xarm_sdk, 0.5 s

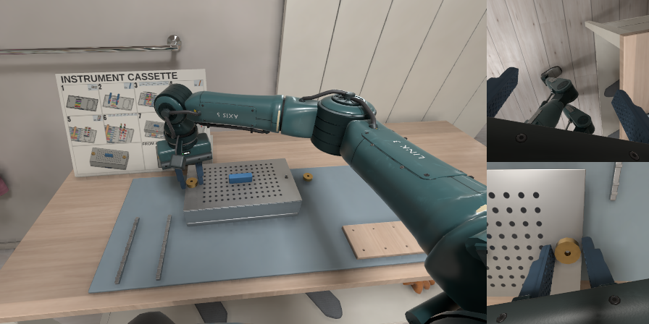R 529 -49 905, 0 0 -100, 2 100 0, 33. L 287 423 982, 0 1 -100, 79 -62 0, 110. Base. Camera 109 -30 1308, 71 -27 -65, -35 -94 0
right.set_servo_cartesian([528.7, -48.9, 905.2, -180.0, -0.2, 178.9])
right.set_gripper_position(256)
left.set_servo_cartesian([287.2, 423.0, 982.1, -179.9, -0.6, 51.8])
left.set_gripper_position(850)
base.move(0.0, 0.0, 0.0)

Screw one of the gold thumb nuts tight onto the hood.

right.set_servo_cartesian([528.8, -48.7, 904.9, -180.0, -0.1, 207.4])
right.set_gripper_position(0)
left.set_servo_cartesian([287.0, 422.9, 981.8, -179.9, -0.6, 51.8])
base.move(0.0, 0.1, 0.0)
